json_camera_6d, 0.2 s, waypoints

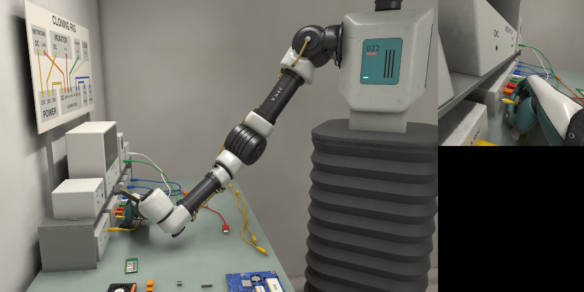R -300 228 1087, -60 70 40, -4 -53 85, 0, tips 17 35 106, 19 55 108, 7 45 62, -10 43 56, -22 42 51. Base. Camera 470, 0 -98 -21
{"arm": {"position": [-0.300, 0.228, 1.087], "rotation": [-0.802, -0.488, -0.345, -0.044, -0.528, 0.848], "gripper": 0.000, "thumb": [0.017, 0.035, 0.106], "index": [0.019, 0.055, 0.108], "middle": [0.007, 0.045, 0.062], "ring": [-0.010, 0.043, 0.056], "little": [-0.022, 0.042, 0.051]}, "base": [0.000, 0.000, 0.000]}

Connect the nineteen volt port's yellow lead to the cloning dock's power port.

{"arm": {"position": [-0.303, 0.227, 1.086], "rotation": [-0.800, -0.489, -0.347, -0.046, -0.527, 0.849], "gripper": 0.000, "thumb": [0.019, 0.047, 0.100], "index": [0.021, 0.045, 0.103], "middle": [0.007, 0.045, 0.063], "ring": [-0.010, 0.043, 0.056], "little": [-0.022, 0.042, 0.051]}, "base": [0.000, 0.000, 0.001]}
